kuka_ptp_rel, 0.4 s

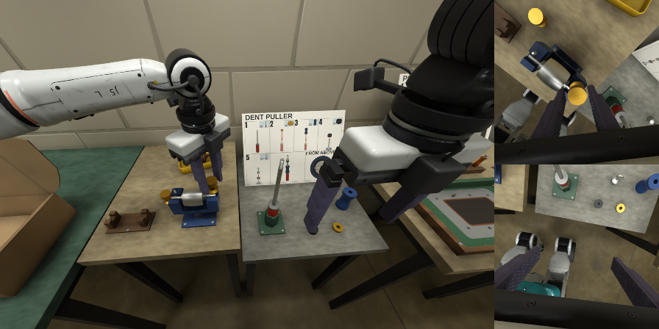R joints 117 56 -83 134 -59 100 -99, 280 -200 214, 0 0 -100, 0 -100 0, 128. L joints 101 20 -91 91 -80 92 -61, 456 48 137, 0 0 -100, 74 -67 0, 40. Torso joints 321. Base. Camera 152 -10 475, 73 -9 -68, -12 -99 0

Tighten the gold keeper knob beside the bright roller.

L: PTP_REL {A1 2.12, A2 -0.20, A3 -2.84, A4 -0.24, A5 2.07, A6 -1.97, A7 50.39}
